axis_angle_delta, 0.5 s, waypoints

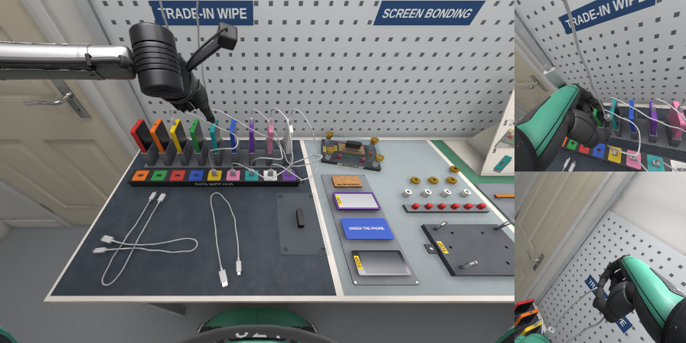R 531 137 519, 43 38 -82, 63 53 57, 0, tips 18 40 107, 20 52 108, 7 45 64, -10 43 57, -21 42 52. L 527 121 248, 32 -21 -92, -84 -51 -17, 20, tips 15 -22 124, 15 -72 125, 6 -44 74, -10 -40 66, -22 -39 60. Base. Head 0 43. Camera 118 0 488, 67 0 -74, 0 -100 0

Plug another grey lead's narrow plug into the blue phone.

right position: 0.0 0.0 0.0; thumb: 0.0 0.5 -0.3; index: 0.1 -0.5 -0.3; middle: 0.0 0.0 0.0; ring: 0.0 0.0 0.0; little: 0.0 0.0 0.0
left position: 0.6 -0.5 0.1; rotation: -0.43 -0.89 -0.17 0.4; gripper: 1.4; thumb: 0.0 -0.3 0.1; index: 0.0 0.3 0.1; middle: 0.0 0.1 0.0; ring: 0.0 0.0 0.1; little: 0.1 0.0 0.0
base: 0.0 0.0 0.0
